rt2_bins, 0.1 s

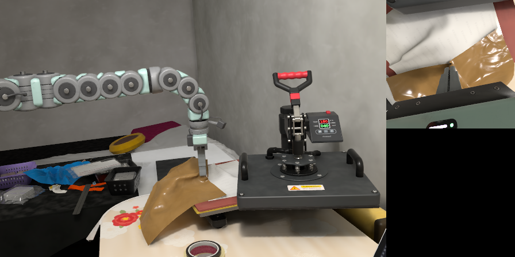R 793 45 897, 0 0 -100, -22 -97 0, 2. Base. Camera 527 -1259 1382, 18 95 -24, 98 -20 -8

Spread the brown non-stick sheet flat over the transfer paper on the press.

0 128 128 128 128 128 128 255 130 129 128
